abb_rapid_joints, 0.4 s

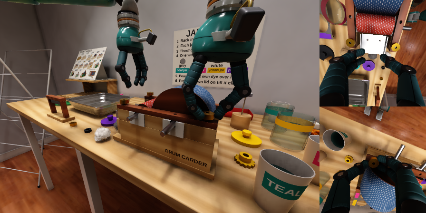R joints 100 26 -69 88 95 -92 -29, 413 67 1011, -1 4 -100, -38 92 4, 19, tips 0 -18 145, 12 18 146, -12 18 146. L joints 90 76 -67 97 -80 93 -135, 475 306 1048, 2 -1 -100, -100 -5 -2, 34, tips 0 26 145, 12 -25 146, -12 -25 146. Torso joints 481. Base. Head 30 17. Camera 189 46 1082, 83 47 -30, 50 -87 0
T_ROB_R: MoveAbsJ [100.4,25.7,-69.3,88.4,94.8,-91.8,-28.9], vmax, fine, tool0;
T_ROB_R: g_MoveTo 18.6;
T_ROB_R: Set_thumb [0.0,-17.9,144.9];
T_ROB_R: Set_index [11.5,17.9,146.3];
T_ROB_R: Set_middle [-11.5,17.8,145.8];
T_ROB_L: MoveAbsJ [89.8,76.4,-67.2,97.4,-79.8,93.4,-135.4], vmax, fine, tool0;
T_ROB_L: g_MoveTo 33.6;
T_ROB_L: Set_thumb [0.0,25.7,145.0];
T_ROB_L: Set_index [11.5,-25.4,146.4];
T_ROB_L: Set_middle [-11.5,-24.7,146.2];
Set_torso [481.3];
Set_base [0.0,0.0,0.0];
Set_head [29.8,17.2];

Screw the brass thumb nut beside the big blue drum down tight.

T_ROB_R: MoveAbsJ [100.5,24.9,-69.2,86.5,95.5,-92.6,-55.2], vmax, fine, tool0;
T_ROB_R: g_MoveTo 29.6;
T_ROB_R: Set_thumb [0.0,-23.9,144.9];
T_ROB_R: Set_index [11.5,22.9,146.3];
T_ROB_R: Set_middle [-11.5,22.8,145.8];
T_ROB_L: g_MoveTo 33.5;
T_ROB_L: Set_thumb [0.0,25.5,145.0];
T_ROB_L: Set_index [11.5,-25.3,146.5];
T_ROB_L: Set_middle [-11.5,-24.8,146.1];
Set_base [0.1,0.1,0.0];
